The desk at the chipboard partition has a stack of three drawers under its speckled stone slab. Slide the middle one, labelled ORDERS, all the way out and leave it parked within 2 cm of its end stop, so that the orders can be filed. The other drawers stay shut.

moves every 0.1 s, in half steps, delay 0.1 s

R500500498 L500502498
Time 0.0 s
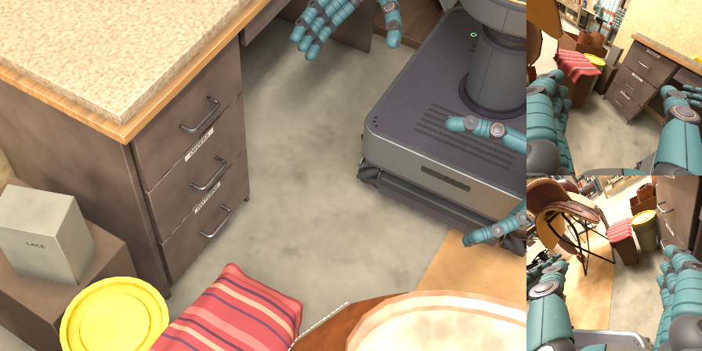C552 R540763557466529410420541543202t500381732i537616735m500616735r463616735e517657688 L596777466401507491489456589202t500620732i537383734m500383734r463383734e678662454

R494504494504500500500t500505500i500495500m500495500r500495500
R485510487508500500500
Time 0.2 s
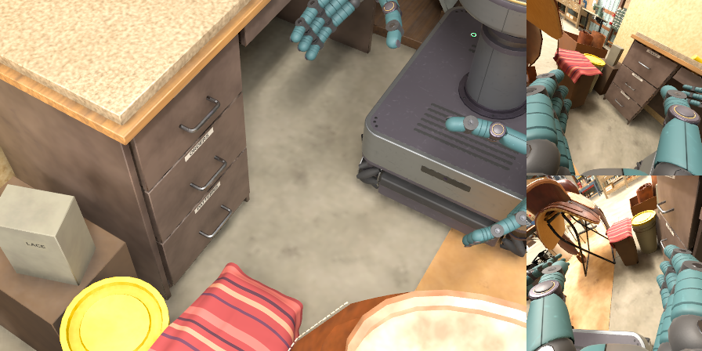C552 R539764557466529410420541543202t500381732i537616735m500616735r463616735e517657688 L596777466401507491488456589202t500620732i537383734m500383734r463383734e678662454

R473516473514500499500t500510500i500491500m500491500r500491500 L500504498502502498500
R462522464520500499500t500503501i500499500m500499500r500499500 L498506498502502496500
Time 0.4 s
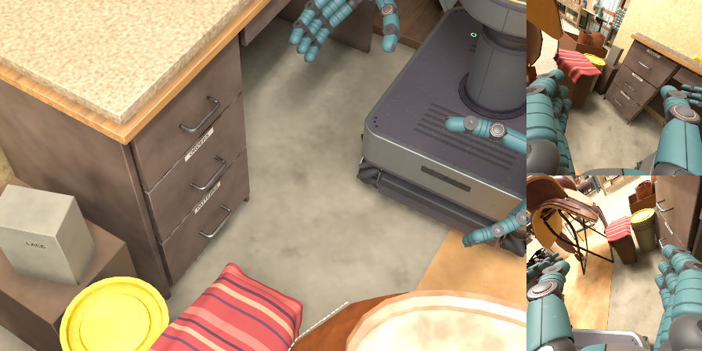C552 R536766554466533412420539546194t500387732i537610735m500610735r463610735e515655685 L596777466401507491489456589202t500620732i537383734m500383734r463383734e677662454

R451526448526502499500t500510503i500495501m500495501r500495501 L498508498502502496500
R445530437532502498500t500501499i500497499m500497499r500497499 L498510500504502496500
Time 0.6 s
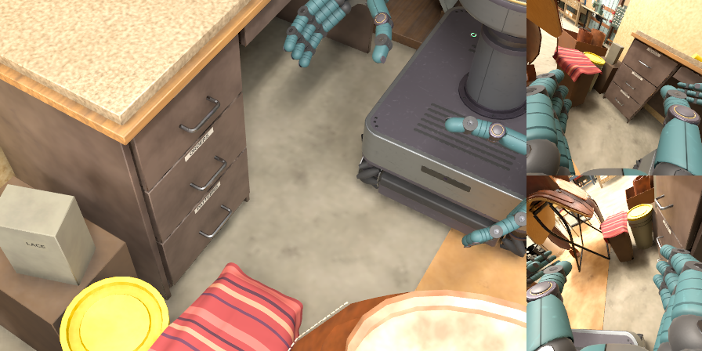C552 R531769549466541415421536549191t500390733i537609735m500609735r463609735e510653679 L595778466401509492489456589202t500620732i537383734m500383734r463383734e677661454

R440530429536502502500t500506498i500490499m500490499r500490499 L498510500504502494500
R442530427536504504500t500506498i500490499m500490499r500490499 L498510498504502494500
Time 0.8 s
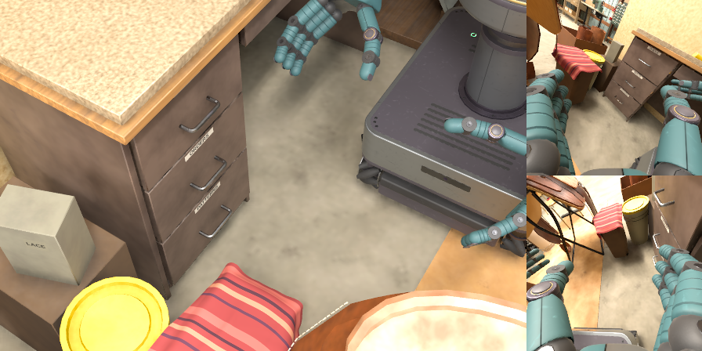C552 R524773542465551421421529554181t500393733i537603735m500603735r463603735e503650668 L595779466401511493488455588202t500620732i537383734m500383734r463383734e676660453

R446530431536508508500t500508499i500488500m500488500r500488500 L498510498502502494500
R451528438537508512500t500507500i500488500m500488500r500488500 L498510500502502494500
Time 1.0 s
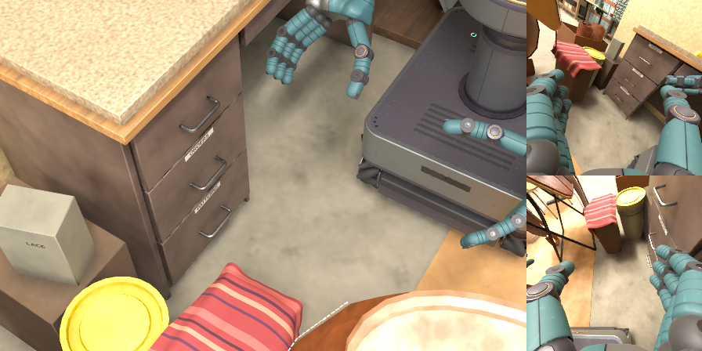C552 R518777535462559429421520559169t500398732i537596734m500596734r463596734e497648654 L595780466401513493488454588202t500620732i537383734m500383734r463383734e675659453

R457526446537508512500t500507500i500488500m500488500r500488500 L498508500502502494500
R459528452537510512500t500507500i500490500m500490500r500490500 L498508500504504494500
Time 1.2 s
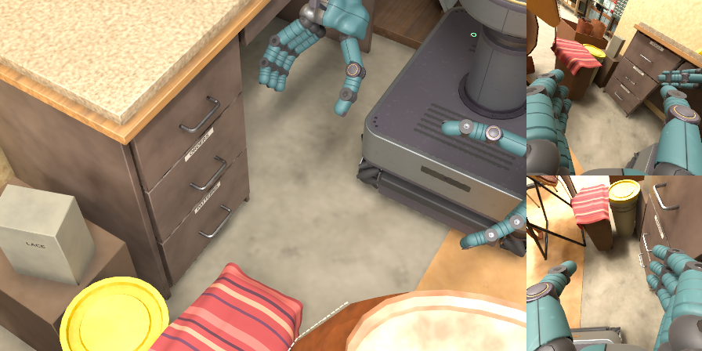C552 R513780529458565437422509562157t500402732i537588734m500588734r463588734e493647639 L594781467401516494487454588202t500620732i537383734m500383734r463383734e674658453

R462526454537510514500t500508499i500488500m500488500r500488500 L498510500504504494500
R466524458537510516500t500509499i500494500m500494500r500494500 L498510500
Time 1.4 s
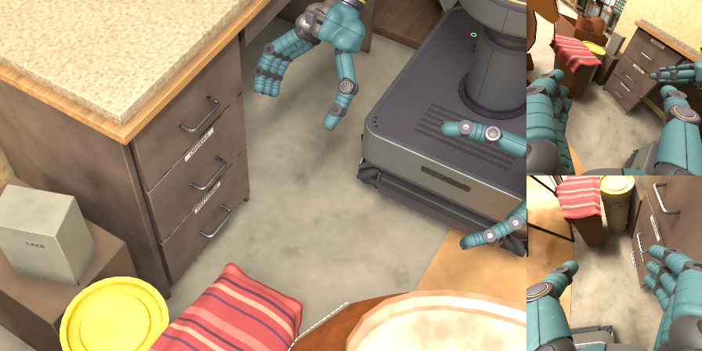C552 R509782526454569445424500565149t500406732i537583734m500583734r463583734e492646632 L594781467402517496488453588202t500620732i537383734m500383734r463383734e673658453

R468520460535510516500t500510500i500492500m500492500r500492500 L500508498502502496500
R470518459535512514500t500510500i500494500m500494500r500494500 L500508498504502494500
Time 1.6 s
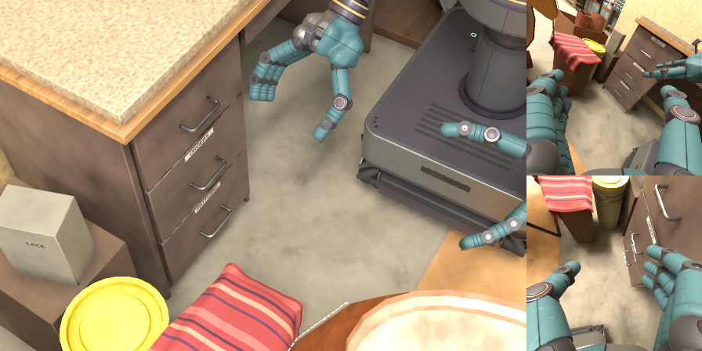C552 R505785522448573455426488566139t500411732i537578734m500578734r463578734e491646617 L594783467402519496488453587202t500620732i537383734m500383734r463383734e673657453

R470518459535512514500t500511500i500489500m500489500r500489500 L498508498504502494500
R470518457535512514500t500511500i500489500m500489500r500489500e524512389 L498510500502502494500
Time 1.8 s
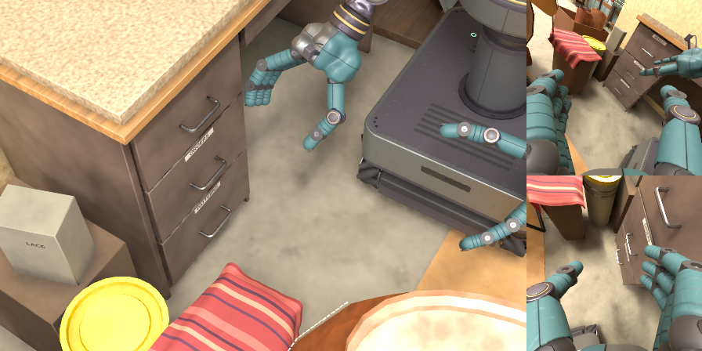C552 R502787518443575466430476567128t500417732i537574734m500573734r463573734e492646604 L594783467402521497487452587202t500620732i537383734m500383734r463383734e672656453

R468516452533512514500t500510500i500488500m500488500r500488500e531518394 L500510498502502494500
R465518450533514514500t500509500i500490500m500490500r500490500e537520396 L500508498502502494500
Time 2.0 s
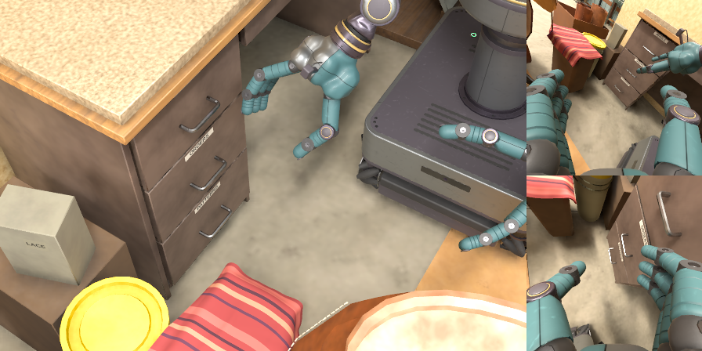C552 R497789513436575481435462566112t500425732i537564734m500564734r463564734e496648585 L594785467403524498487452587202t500620732i537383734m500383734r463383734e670655452

R461518446533516514500t500509500i500488500m500488500r500488500e545526398 L500508498504502494500
R455520442533516512500t500511500i500495500m500495500r500495500e551530401 L500508498504502494500
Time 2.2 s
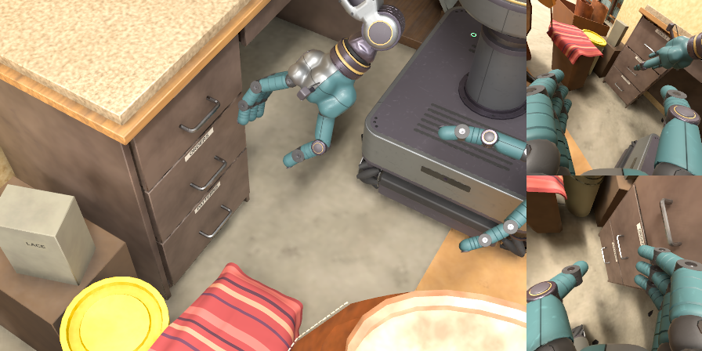C552 R494791509433574490439454565103t500428732i537560734m500560734r463560734e498649579 L594785467403525499486451586202t500620732i537383734m500383734r463383734e670654452

R455520446529516511500t500512500i500492500m500492500r500492500e552534415 L502510498502502494500
R460516454522514509500t500512500e547534436 L500508498502502496500
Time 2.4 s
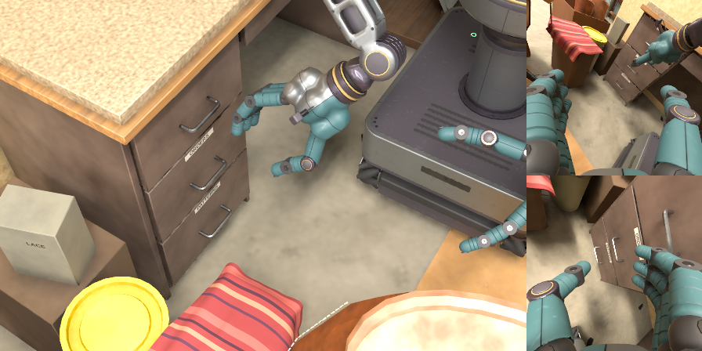C552 R488793502429570506447442561090t500436732i537555734m500555734r463555734e508655563 L594786467404528500485451586202t500620732i537383734m500383734r463383734e668653452

R468512466516512507500t500512500i500490500m500490500r500490500 L500504498502502496500
R475508475510508503500t500512500i500488500m500488500r500488500 L500504500
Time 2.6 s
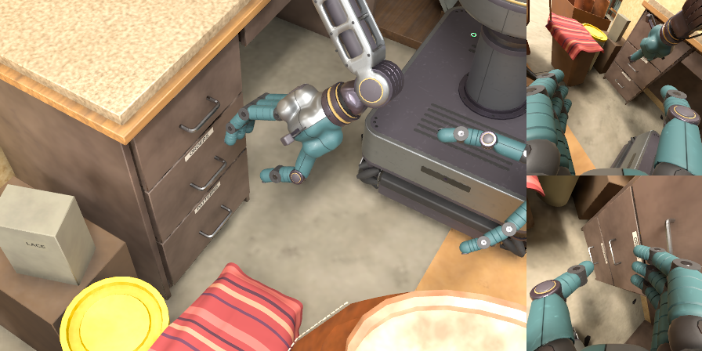C552 R485794499428568515452436560078t500443732i537550734m500550734r463550735e513658557 L594787467404530501485450586202t500620732i537383734m500383734r463383734e668652452

R485506487504504502500t500512500i500495500m500495500r500495500 L500504500
R492502496500500502500t500510500i500495500m500495500r500495500
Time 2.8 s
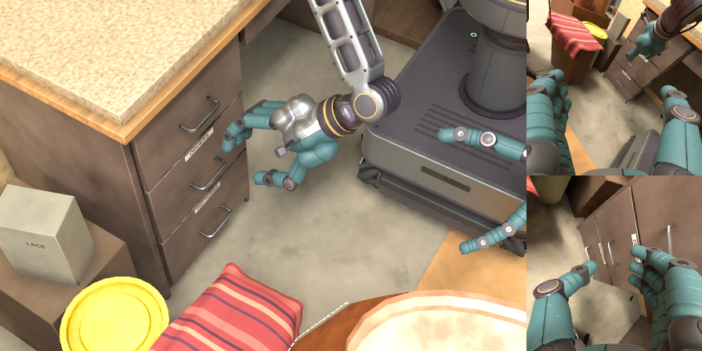C552 R483795498428567518453434559067t500448732i537543734m500543734r463543734e514659555 L594787467405530501485450586202t500620732i537383734m500383734r463383734e667651452

R498502500t500505500
Rt500504499
